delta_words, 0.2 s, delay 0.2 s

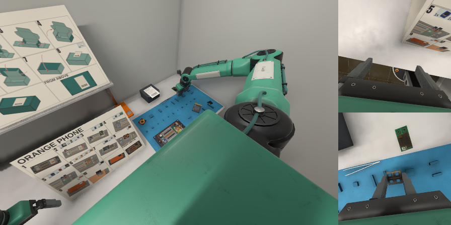R 86 628 659, -16 96 21, 80 0 60, 37. L -456 535 -64, 0 100 0, 73 0 68, 110. Base. Head -42 53. Camera 689, 0 80 60, 100 0 0

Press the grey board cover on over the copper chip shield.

R left 9 down 1 near 114 ccw 1 close 36 L right 0 tipaway 0 B500500500
